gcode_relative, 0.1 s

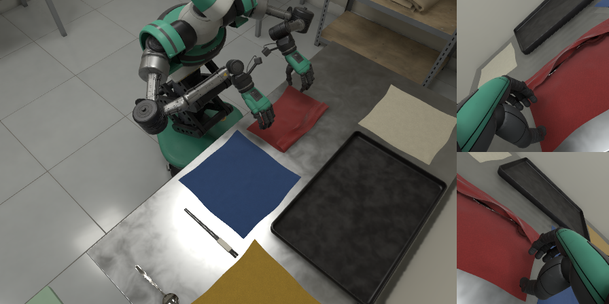R 545 -129 57, 10 0 -100, 100 1 10, 42, tips 15 19 124, 21 76 125, 4 77 125, -13 77 122, -28 78 109. L 535 98 55, 10 -1 -99, -99 1 -10, 43, tips 15 -19 124, 21 -76 125, 4 -77 125, -13 -77 122, -28 -79 109. Base. Camera 1022 -824 1042, -39 42 -82, 73 68 0

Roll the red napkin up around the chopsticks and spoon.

T1 G91 G1 X-4.5 Y0.4 Z-3.3 A-0.1 B0.8 C0.3 S36.3
T1 M100 (thumb) -1.0 -15.0 3.0
T1 M100 (index) 0.0 7.3 1.0
T1 M100 (middle) 0.0 3.2 0.9
T2 G91 G1 X-6.0 Y-0.7 Z-3.0 A0.0 B1.0 C-0.5 S33.7
T2 M100 (thumb) -1.1 11.2 2.2
T2 M100 (index) 0.0 -4.6 1.3
